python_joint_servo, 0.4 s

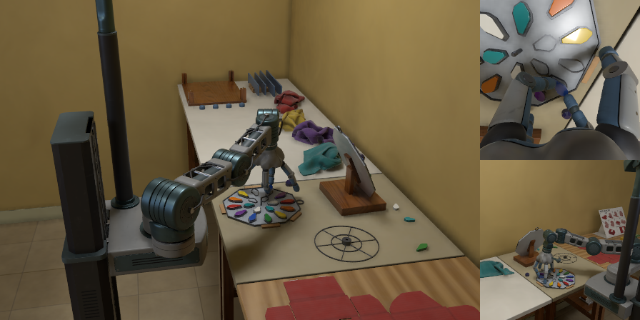R joints 87 -133 84 2 -28 86 11, 434 279 37, 7 12 -99, 45 88 14, 28, tips 0 -24 156, 97 0 155, 0 23 156, -97 0 156. Torso joints 577. Base. Camera 20 -1304 884, 17 89 -42, 98 -19 0
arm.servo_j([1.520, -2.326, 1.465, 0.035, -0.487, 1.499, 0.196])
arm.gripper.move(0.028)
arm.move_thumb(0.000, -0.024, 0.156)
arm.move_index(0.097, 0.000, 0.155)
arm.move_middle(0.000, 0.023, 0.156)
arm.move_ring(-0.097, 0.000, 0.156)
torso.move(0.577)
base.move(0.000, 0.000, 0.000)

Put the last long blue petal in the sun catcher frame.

arm.servo_j([1.447, -2.276, 1.460, 0.064, -0.457, 1.531, 0.188])
arm.gripper.move(0.014)
arm.move_thumb(0.000, -0.020, 0.155)
arm.move_middle(0.000, 0.017, 0.154)
